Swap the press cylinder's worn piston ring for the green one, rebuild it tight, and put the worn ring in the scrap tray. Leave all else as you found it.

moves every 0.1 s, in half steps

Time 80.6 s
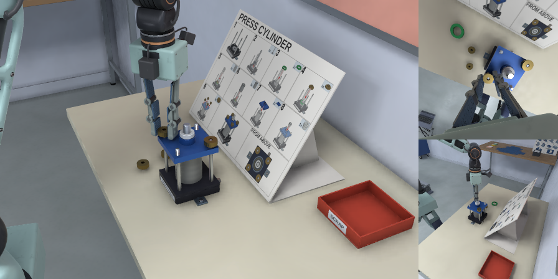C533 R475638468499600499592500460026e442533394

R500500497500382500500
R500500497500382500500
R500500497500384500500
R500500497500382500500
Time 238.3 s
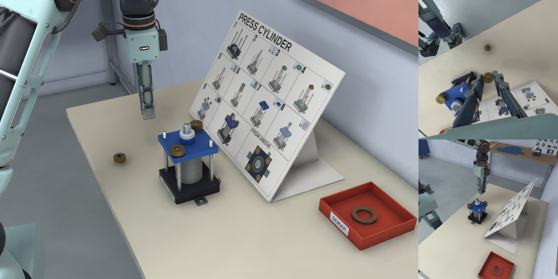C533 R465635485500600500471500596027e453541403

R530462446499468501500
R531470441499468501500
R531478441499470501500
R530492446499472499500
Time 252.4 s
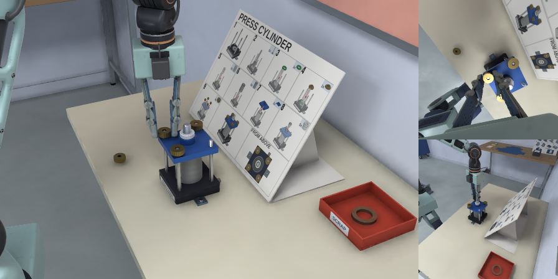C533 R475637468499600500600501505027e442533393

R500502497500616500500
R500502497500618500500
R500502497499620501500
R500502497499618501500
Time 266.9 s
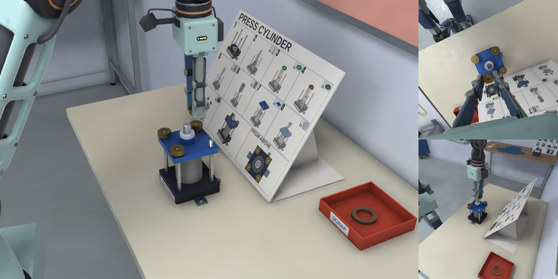C533 R494623462498600500466499594026e457537384

R535548481500476497500
R515544493500484497500
R506532497
R500516500
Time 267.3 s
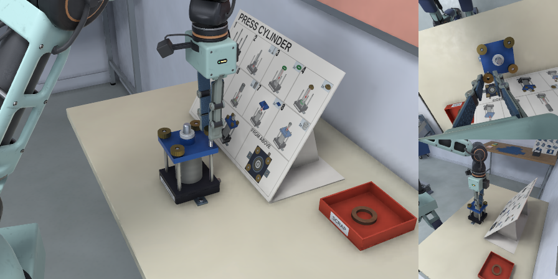C533 R499632459499600500455499589026e461539383

hold
hold
hold
R500512500
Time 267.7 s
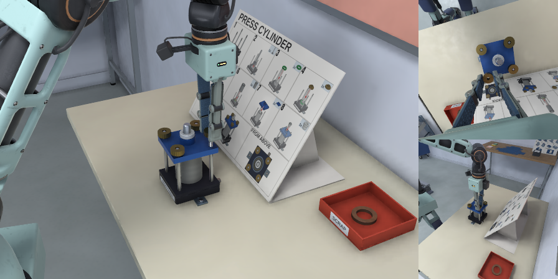C533 R499633459499600500455499589026e461539383

R500522500
R500524500
R500518500
R500510500
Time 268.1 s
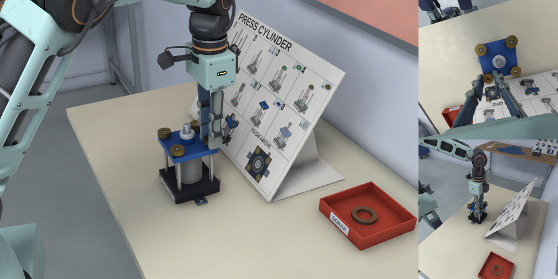C533 R499637459499600500455499589026e462540384

hold
hold
R500504500500550500500
R500504500499600501500
R500504500499618501500
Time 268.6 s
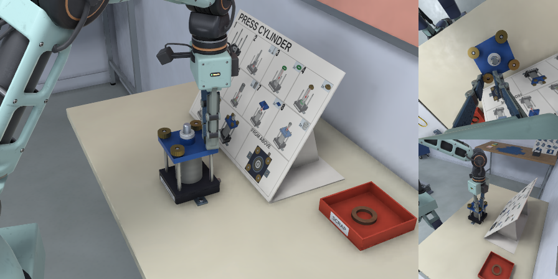C533 R499637459499600500490500599026e460539386

R501504499500620500500
R501504499499618499500
R501504499497618500500
R501504499499620501500
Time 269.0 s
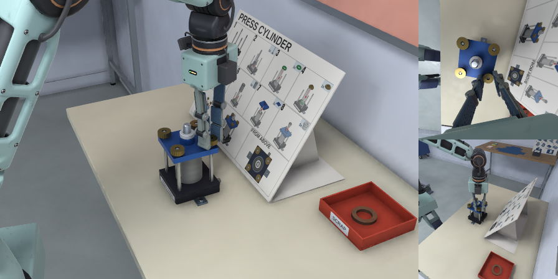C533 R499637459499600500571501571026e456537389

R501504499499620501500
R500504497499620501500
R500504497499620501500
R500504497499620501500
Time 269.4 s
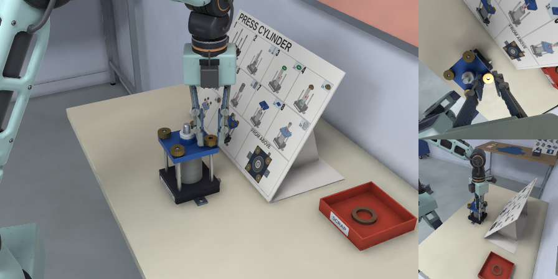C533 R499637459499600501599501489026e452536392

R500504497499620501500
R500504497499620501500
R500504497499618501500
R500504497500620503500
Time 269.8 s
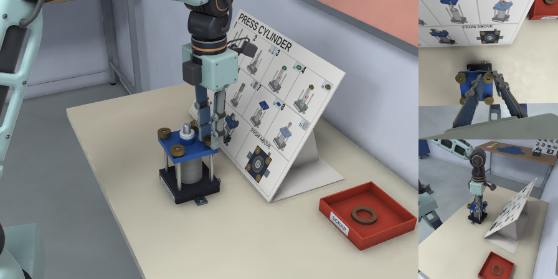C533 R499637459500600500554500416026e448536395

R500504497500620503500
R499504499499620501500
R499504499499618501500
R499504499500620500500
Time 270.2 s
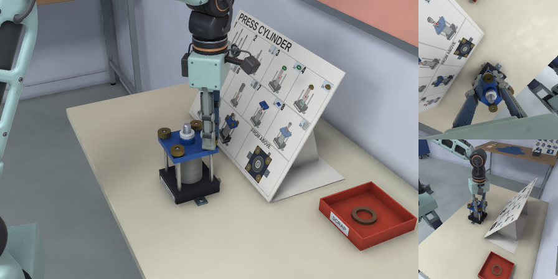C533 R499638459499600500468499405026e446536397

R499502499500620500500
R500502500499620501500
R500504500499612501510
R500502500500570500507
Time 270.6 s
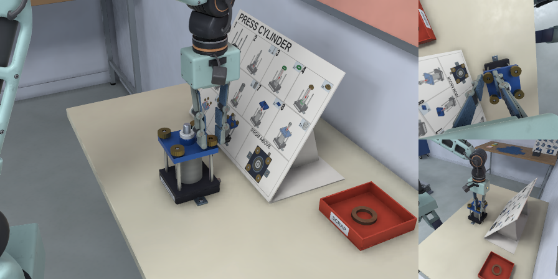C533 R499638459499600500411499455026e443536400

R500502500500524500500
R500500500500504500500
R500500500500492500500
R500500500500450500500
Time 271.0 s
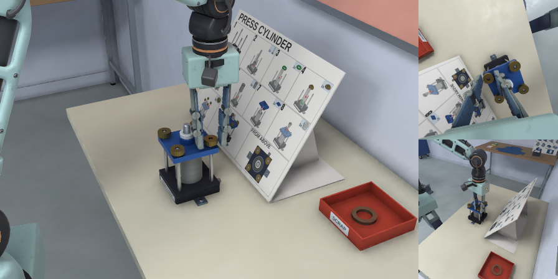C533 R499638459499600500404499472034e443536400

R500500500500406500500
R500500500500386500500
R500500500500382500500
R500498500500382500500
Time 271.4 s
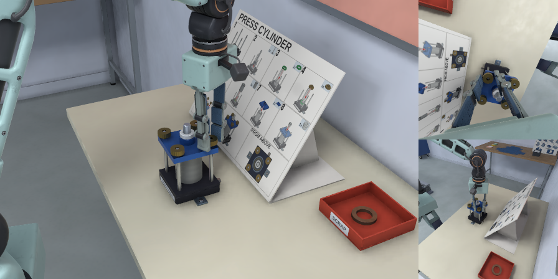C533 R499638459499600499452499412034e445536398

R500500500500382500500
R500500500501382501500
R500500500501382501500
R500498500500382500500
